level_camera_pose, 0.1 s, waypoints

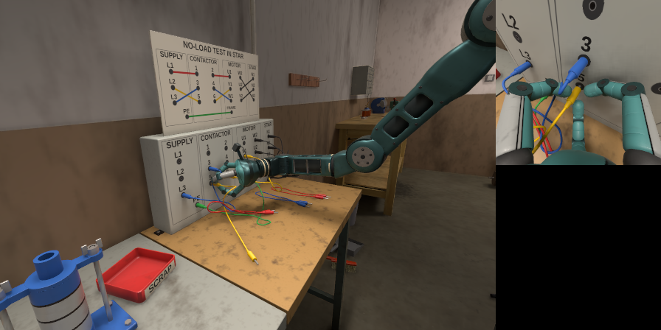R -121 268 746, -93 33 18, 31 40 86, 22, tips 0 -20 135, 16 9 137, -16 9 136. Base. Camera 381, -1 27 96, 100 4 0
R470567436407533518531540586022t500500500i500500500m500500500 B500500500

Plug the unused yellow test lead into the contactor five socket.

R472568434407527525535538586022t500502502
